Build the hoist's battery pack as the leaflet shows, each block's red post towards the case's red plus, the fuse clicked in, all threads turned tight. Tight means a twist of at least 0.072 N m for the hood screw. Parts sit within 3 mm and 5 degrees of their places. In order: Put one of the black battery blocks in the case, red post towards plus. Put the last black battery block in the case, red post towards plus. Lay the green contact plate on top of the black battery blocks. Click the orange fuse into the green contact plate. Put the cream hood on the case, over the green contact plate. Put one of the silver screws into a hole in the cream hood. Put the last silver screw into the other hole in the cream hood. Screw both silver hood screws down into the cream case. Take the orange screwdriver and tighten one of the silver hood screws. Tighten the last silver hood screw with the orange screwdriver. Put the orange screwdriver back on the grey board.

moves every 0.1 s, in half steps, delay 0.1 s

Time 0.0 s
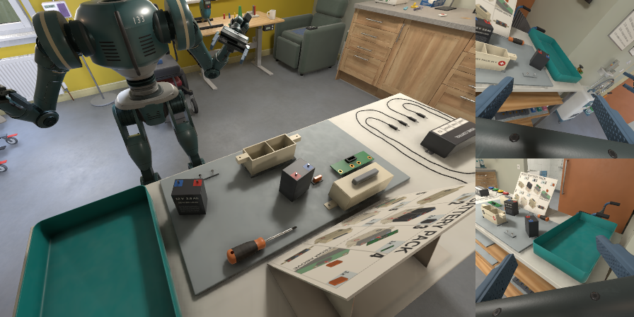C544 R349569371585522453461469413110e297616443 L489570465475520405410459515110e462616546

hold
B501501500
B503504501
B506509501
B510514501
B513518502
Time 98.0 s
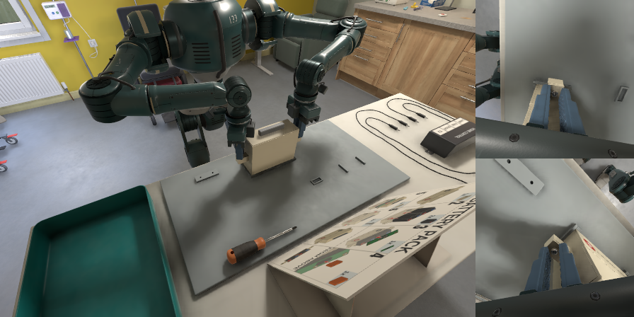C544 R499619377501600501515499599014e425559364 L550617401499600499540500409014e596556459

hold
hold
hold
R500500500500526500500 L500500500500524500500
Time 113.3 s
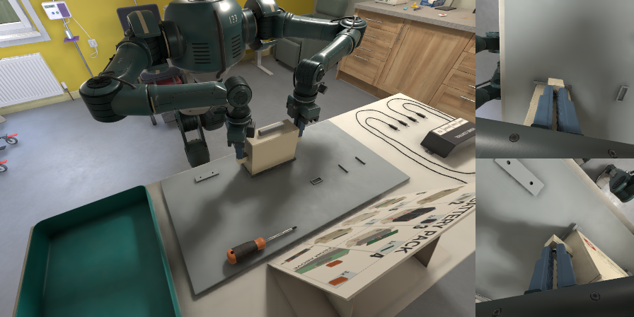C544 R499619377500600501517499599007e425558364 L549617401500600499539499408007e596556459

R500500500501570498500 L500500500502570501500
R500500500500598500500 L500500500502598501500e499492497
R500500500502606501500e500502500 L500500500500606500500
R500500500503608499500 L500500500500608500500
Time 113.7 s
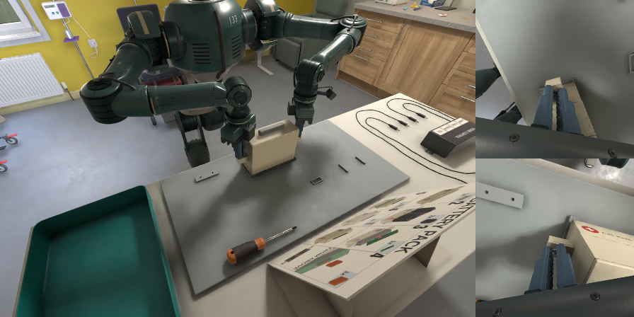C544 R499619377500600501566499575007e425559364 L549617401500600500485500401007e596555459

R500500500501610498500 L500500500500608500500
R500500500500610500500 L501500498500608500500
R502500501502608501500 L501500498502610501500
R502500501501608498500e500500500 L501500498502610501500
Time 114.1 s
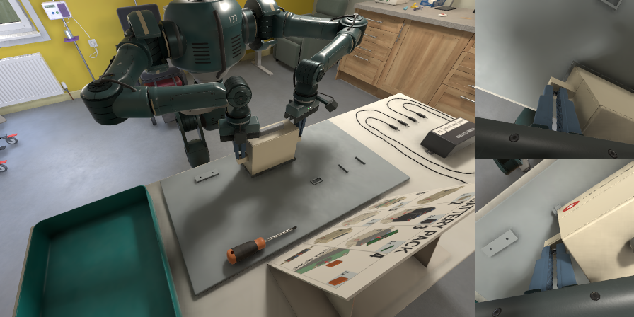C544 R499619377500600501600500501007e425560364 L550617401500600500417500444007e596554459

R502500501501608498500 L501500498500608500500
R502498501501608498500 L501500498499608502500
R502498501501610498500 L500500500499608502500
R502498501501610498500 L500500500500608500500e499492497
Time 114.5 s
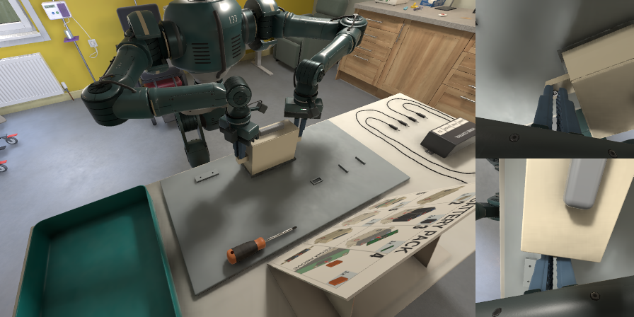C544 R499619377500600501568501427007e425561364 L550617401500600500403500524007e596555459

R502498501501608498500 L500500500500610500500
R502498501501608498500 L500500500500610500500
R502498501500608500500 L500500500500608500500
R502498501500608500500e500502500 L500500500502608501500
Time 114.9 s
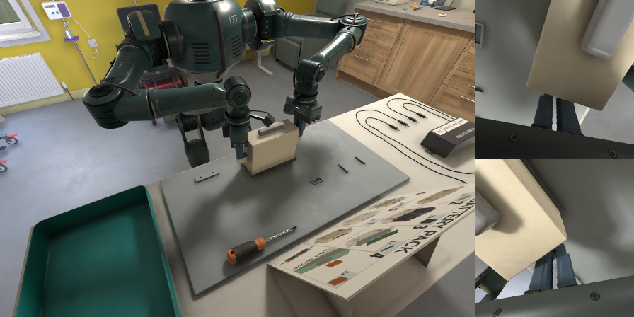C544 R499619377500600501492501400007e424563364 L550617401500600499453501588007e596554459

R502498501501608498500 L500500500502608501500
R503498499501608498500 L500500500502608501500
R503498499501608498500 L500500500502608501500
R503498499501610498500 L500500500502610501500e501494498
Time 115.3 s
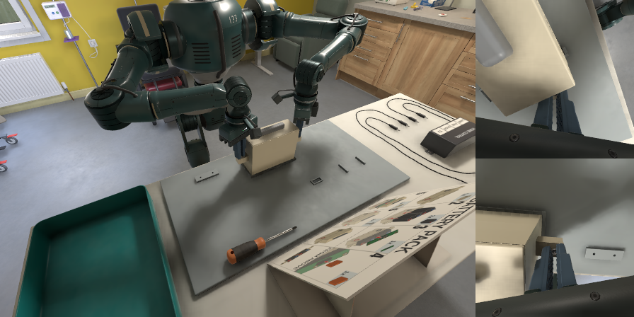C544 R499619377500600501421501438007e425564364 L550617401500600499533501594007e596554459

R501498498501610498500 L500500500502610501500
R501498498501608498500 L500500500500608500500
R500498500500608500500e500502500 L500500500500608500500
R500498500500610500500 L500500500502610501500
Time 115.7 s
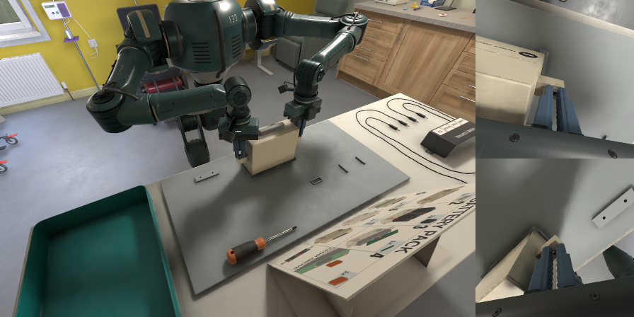C544 R499619377501600501401500517007e424566365 L550617400500600499592500540007e596553459

R500498500500610500500 L500500500502610501500
R500498500501586498500 L500500500500586500500
R500498500501542498500 L502500501500540500500
L502500501500510500500
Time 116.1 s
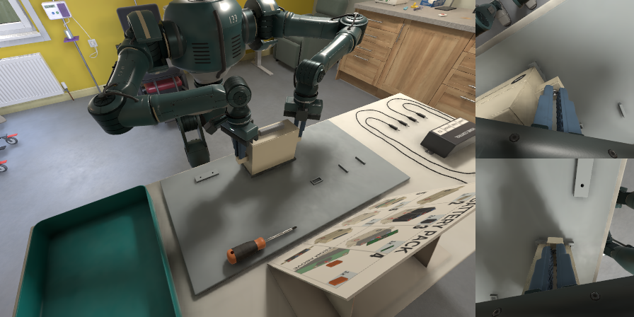C544 R499619377501600501435500576007e424568365 L549617400499600500596500472007e596554459

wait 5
R502496501
hold
hold
R502496501500500500540 L502500501501500498510
R502496501500500500540
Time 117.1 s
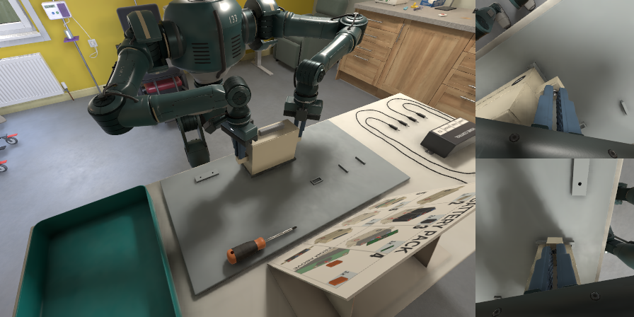C544 R499619377501600501436500577008e424568365 L550617400499600500596501471007e596554459

R500500500499500502539
hold
L498500499
hold
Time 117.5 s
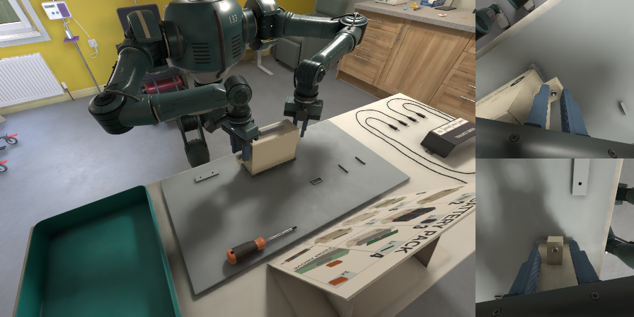C544 R499618377500600500436500577044e425568365 L550617401500600500596500471017e596554459

hold
hold
L502488501e501486505
L505466503498498499500
